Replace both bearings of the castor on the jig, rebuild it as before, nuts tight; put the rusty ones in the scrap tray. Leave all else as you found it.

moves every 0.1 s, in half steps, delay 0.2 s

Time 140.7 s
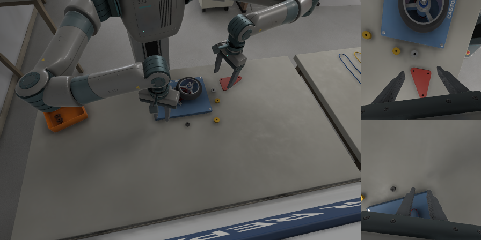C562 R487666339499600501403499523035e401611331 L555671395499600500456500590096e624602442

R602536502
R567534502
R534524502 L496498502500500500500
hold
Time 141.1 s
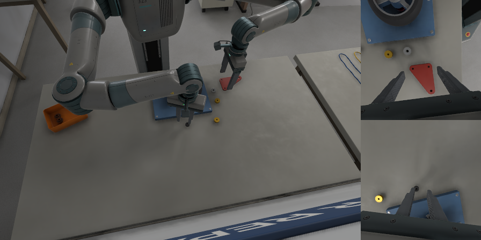C562 R509673339499600501403499523035e424614330 L559674396500600500480500598096e626604447

R503502500
hold
hold
hold
hold
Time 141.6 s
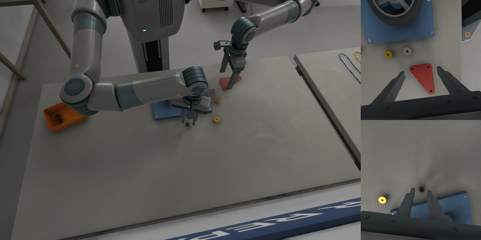C562 R512676339500600500403500523035e428616331 L558674396500600500480500598096e626604447

L497498500
R494500500 L496498499
hold
R494500500
R496498502
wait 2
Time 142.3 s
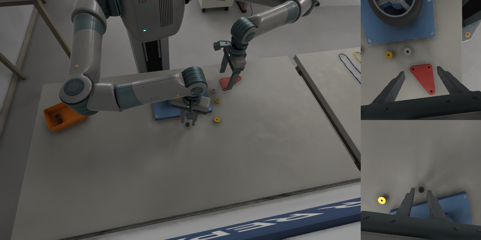C562 R512676339500600500403500523035e427616331 L558674396500600500480500598096e626604446

R497508500
R496520499
R494528500
R497528500
R497518500
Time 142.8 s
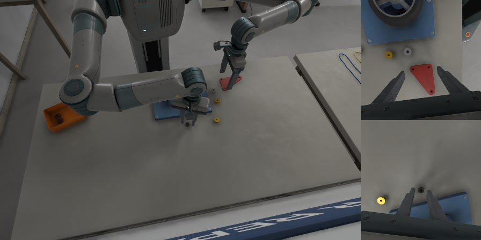C562 R512677339500600500403500523035e427617331 L558674396500600500480500598096e626604446

hold
hold
R499500501
R499500501500500500464
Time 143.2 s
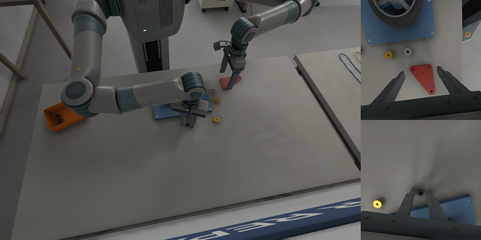C562 R511681339500600500403500523035e427619331 L558674396500600500480500598096e626604446

hold
hold
hold
hold
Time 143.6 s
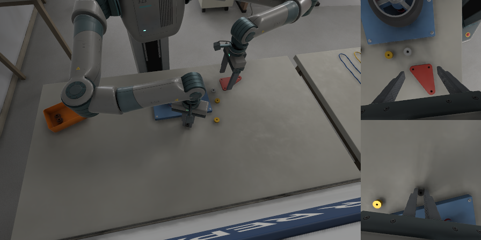C562 R511681339500600500403500523018e427619331 L558674396500600500480500598096e626604446

hold
R497484503
R497466506
R499436524
R500416547
R503402579
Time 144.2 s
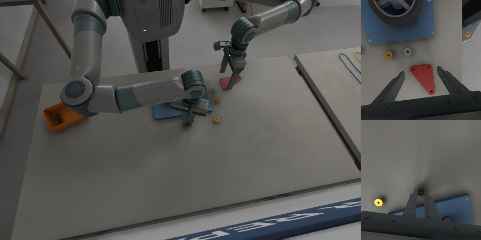C562 R511678339500600500403500523018e427618331 L558674396500600500480500598096e626604446

R504400605e534442502
R505410624e543418507
R505424633e547410511
R505450633
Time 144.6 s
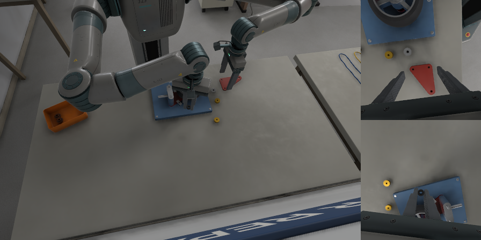C562 R512662353500600499403500523018e430610331 L558674396500600500480500598096e626604446

R505476624
R502502592 L497496500
R501518555
R498518526
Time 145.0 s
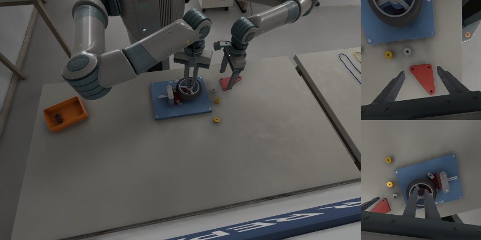C562 R513654375500600499403500523018e439597333 L558674396500600500480500598096e626604446

hold
hold
hold
R500504500
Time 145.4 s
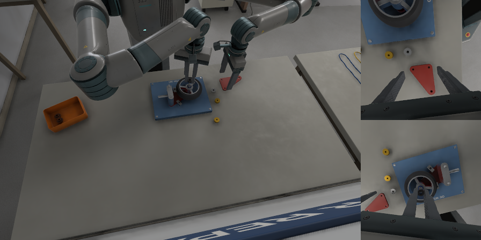C562 R513657380500600500403500523018e443598334 L558674396500600500480500598096e626604446

R500508500499500499500
R499512499
R497512500
hold
hold
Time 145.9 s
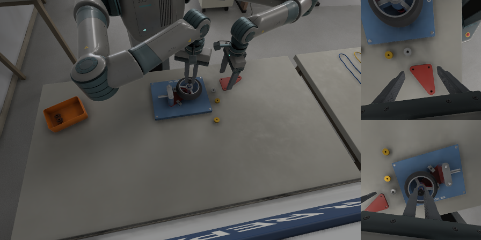C562 R513658380500600500403500523018e443599334 L558674396500600500480500598096e626604446

hold
hold
R499508501
R499516501
R497524503
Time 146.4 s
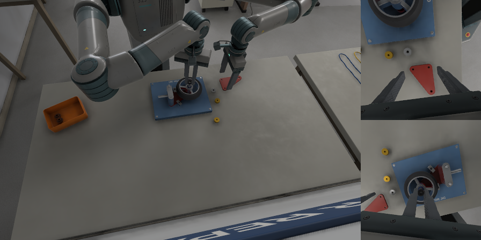C562 R513659380500600500403500523018e443600334 L558674396500600500480500598096e626604446

R497524500
hold
R499508501
hold
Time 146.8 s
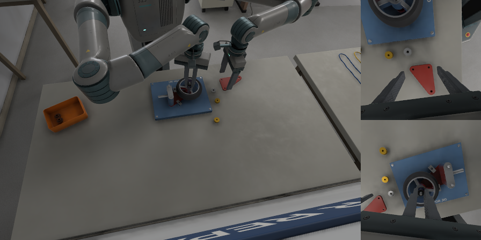C562 R513663380500600500403500523018e443602334 L558674396500600500480500598096e626604446

hold
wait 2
R499500501500500500512
hold
hold
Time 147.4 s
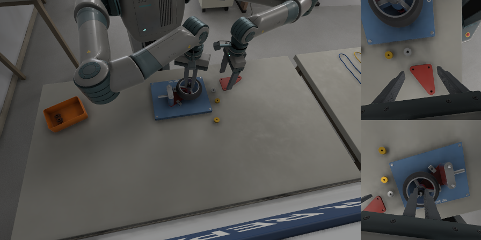C562 R513664380500600500403500523018e443603334 L558674396500600500480500598096e626604446

R497500500
hold
hold
hold
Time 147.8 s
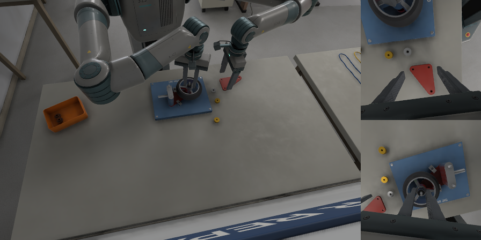C562 R513664380500600500403500523030e443603334 L558674396500600500480500598096e626604446

R497486503 L499506501
R496472502 L500514503
R489450498 L500528503500498500500
R476438491 L500534503
R441444475 L499534501
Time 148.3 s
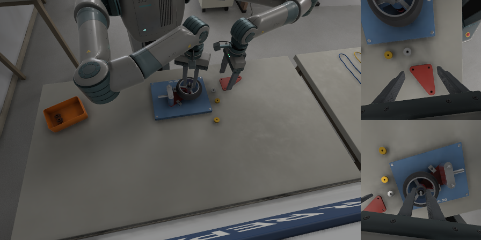C562 R513662380500600500403500523030e443602334 L558675396500600500480500598096e626605446

R407460460500500500540 L499524501
R378478447500500500540 L497514500
R368486443500500500540 L496506502500500500460
R368490443500500500514e340506496 L499500501500500500460
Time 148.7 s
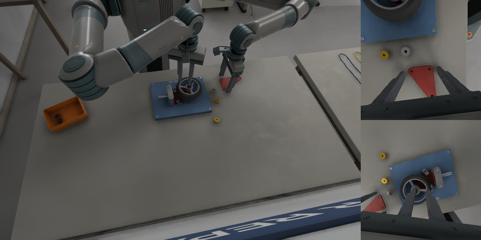C562 R505653376500600499403500523035e434597332 L559681396500600500479500598096e626608446

R368490443e340506507 L499498501500500500460
R368490443e341504519 L499498501500500500490
R366490444 L499498501499500499490
R368492443 L499498501499500499490
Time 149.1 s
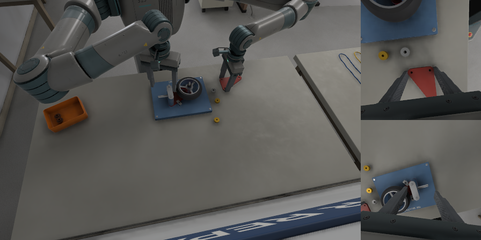C562 R483651365501600499403501523080e406598331 L559681396500600500479500598077e627609447

R368490443
R368490443
R366490441
R368492443
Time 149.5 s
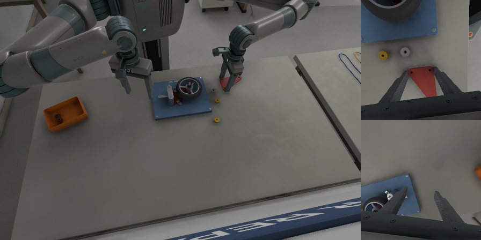C562 R460650355501600500403501523080e378600337 L559681396500600500479500598077e627609447

R370492443
R379492448
R395490454
R421494468e445500547
